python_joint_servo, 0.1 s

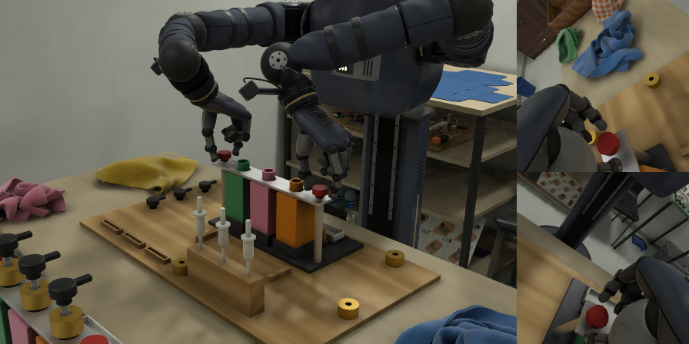R joints 91 12 -91 58 125 -108 -116, 523 -58 959, 0 1 -100, -97 23 0, 22, tips 15 21 124, 16 72 125, 7 43 74, -10 40 66, -22 39 59. L joints 110 21 -118 87 88 -101 144, 567 190 959, 0 0 -100, -10 -100 0, 22, tips 15 -21 124, 15 -72 125, 6 -43 74, -10 -40 66, -21 -39 60. Torso joints 647. Base. Camera 1445 732 1371, -74 -57 -35, -61 79 0
right.servo_j([1.593, 0.217, -1.592, 1.012, 2.176, -1.883, -2.027])
right.gripper.move(0.022)
right.move_thumb(0.015, 0.021, 0.124)
right.move_index(0.016, 0.072, 0.125)
right.move_middle(0.007, 0.043, 0.074)
right.move_ring(-0.010, 0.040, 0.066)
right.move_little(-0.022, 0.039, 0.059)
left.servo_j([1.918, 0.374, -2.059, 1.524, 1.544, -1.771, 2.506])
left.gripper.move(0.022)
left.move_thumb(0.015, -0.021, 0.124)
left.move_index(0.015, -0.072, 0.125)
left.move_middle(0.006, -0.043, 0.074)
left.move_ring(-0.010, -0.040, 0.066)
left.move_little(-0.021, -0.039, 0.060)
torso.move(0.647)
base.move(0.000, 0.000, 0.000)

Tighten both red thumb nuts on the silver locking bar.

right.servo_j([1.585, 0.217, -1.583, 1.012, 2.163, -1.882, -2.024])
right.move_little(-0.021, 0.039, 0.059)
left.servo_j([1.914, 0.374, -2.060, 1.524, 1.542, -1.767, 2.508])
left.move_little(-0.021, -0.039, 0.059)
torso.move(0.649)
